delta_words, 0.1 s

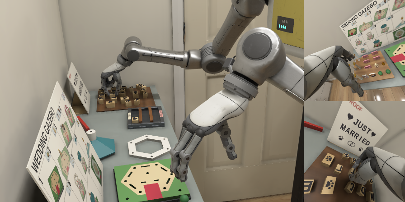R -206 564 1423, 0 100 0, -100 0 8, 9, tips 16 32 134, 17 67 135, 7 47 77, -11 44 68. L 85 379 575, 0 100 0, 91 0 41, 104, tips 9 10 133, 25 -112 135, 6 -113 135, -11 -113 131. Base. Camera 596, -2 39 92, 100 5 0

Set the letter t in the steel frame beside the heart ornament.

R up 9 near 1 close 9t501511497i501489497m500500497r500500497 L right 0 tipaway 0 B500500500
